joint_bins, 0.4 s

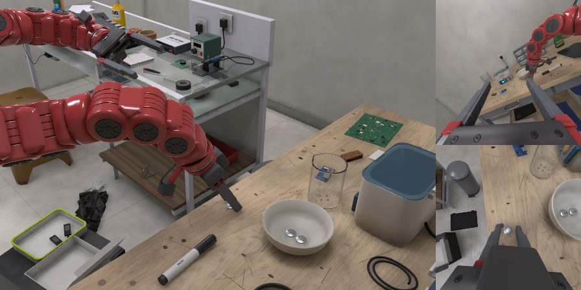R joints 35 3 -28 25 -43 -27 -30, 611 -296 17, 47 -12 -87, -24 -97 0, 32. L joints 64 17 -29 3 54 -30 54, 637 0 233, 11 -99 -7, -90 -7 -44, 80. Torso joints 827. Camera 111 -767 588, 59 60 -54, 71 -70 0

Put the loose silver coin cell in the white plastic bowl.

128 128 128 128 128 128 129 0 128 128 128 128 128 128 128 255 128
